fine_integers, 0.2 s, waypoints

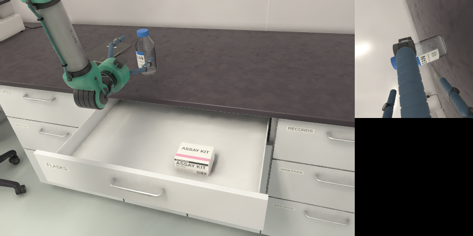R 633 632 912, 69 72 -4, 25 -29 -93, 128. Camera 353 -366 1358, 32 74 -59, 89 -45 -8
63318,63236,91238,-16514,3160,-8831,12798

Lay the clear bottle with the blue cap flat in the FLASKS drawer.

64014,64043,90945,-16136,3142,-8778,12800
